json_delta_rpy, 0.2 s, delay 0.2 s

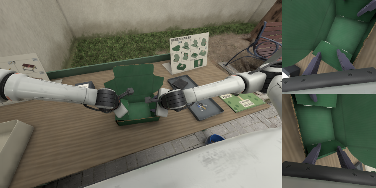R 437 -180 75, 51 4 -86, 79 -40 45, 61. L 466 9 87, 43 -13 -89, -84 -43 -34, 60. Base. Camera 142 -20 568, 62 -17 -77, -26 -96 0

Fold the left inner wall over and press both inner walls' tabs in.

{"right": {"grip": 0.47}, "left": {"position": {"x": 0.1, "y": 3.1, "z": -6.3}, "rotation": {"roll": 1.1, "pitch": -1.0, "yaw": -3.8}}}
